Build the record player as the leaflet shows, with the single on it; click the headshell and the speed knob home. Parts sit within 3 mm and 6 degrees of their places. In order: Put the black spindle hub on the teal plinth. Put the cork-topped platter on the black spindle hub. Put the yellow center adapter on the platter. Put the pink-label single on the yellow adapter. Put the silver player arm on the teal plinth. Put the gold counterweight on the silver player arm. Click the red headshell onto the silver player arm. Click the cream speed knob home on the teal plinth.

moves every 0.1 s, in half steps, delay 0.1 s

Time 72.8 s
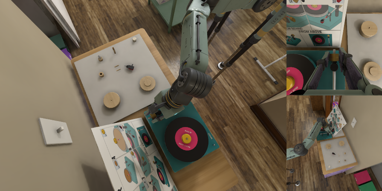C573 R505643273459589480455500589027e553604372

hold
hold
hold
hold
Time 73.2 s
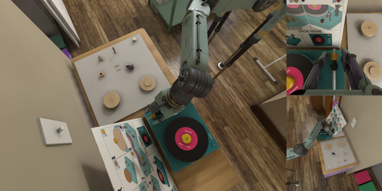C573 R506643273459589480455500589041e553604372

R500492500
R498480499
R496462500
R488444501
R480452521501508498500e510474498
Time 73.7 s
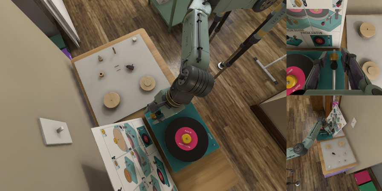C573 R505640273459589480455500589041e554603371

R470482556500524496500e493482526
R467512584501536494503e480494550
R466532598500546491500e476502558
R472538596501548494500
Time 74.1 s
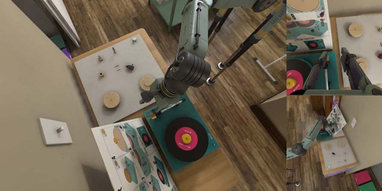C573 R500635283459590486469501595041e553599375

R472540596503550495500
R472540596502552496500
R471542598502552496500
R472540596503546499500e487506550
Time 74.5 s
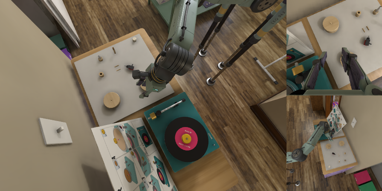C573 R493644305460592502509501600044e548602389

R472538596502540501503e488504552
R473534594502530501500e489506560
R473534594e489510571
R475526582501504498500
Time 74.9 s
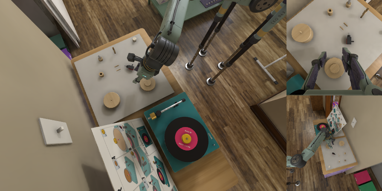C573 R487651325461591514534500594047e545603402

R480520567
R488512544
R494506520
hold
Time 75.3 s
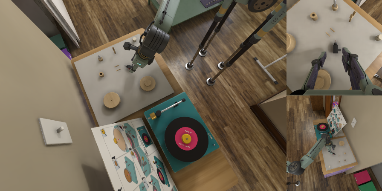C573 R484655337462592514534500594047e545605411

hold
R500500500
R496510503500500500495
R488528505
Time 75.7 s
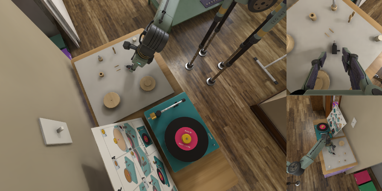C573 R484655337462592514534500594047e545605411

R484540505500498500500
R486536506
R491522504
hold
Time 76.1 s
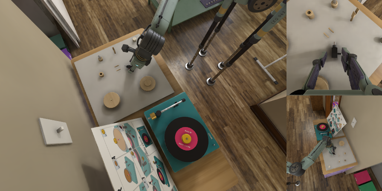C573 R481662338462592514533500594042e544609412

hold
R501500498499500502460
R500500500499500502460
R500500500500500500461
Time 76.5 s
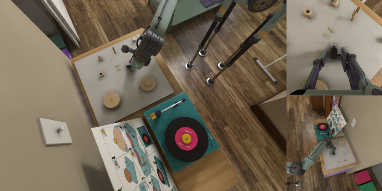C573 R481663339462591513533500594035e544609412

hold
hold
hold
hold
